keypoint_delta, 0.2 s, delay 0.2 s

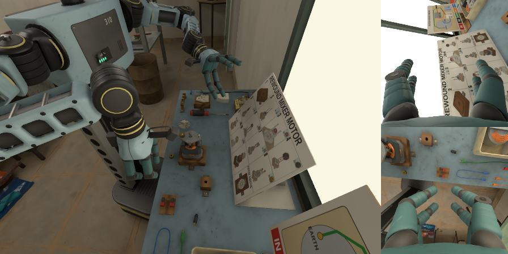R -133 368 241, 0 100 -1, 2 -1 -100, 24, tips 19 -20 131, 19 20 131, -19 21 131, -19 -20 131. L 94 308 527, 48 28 -83, -29 94 15, 112, tips 19 66 131, 19 -66 131, -19 -66 131, -19 66 131. Base. Camera 619, -5 70 71, 100 7 0

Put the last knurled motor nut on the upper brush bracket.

R500500500500500496499500505t500500499i500500499m500501500r500500500 L485519501385553563554723657t500500500i500500500r500500500 B500500500
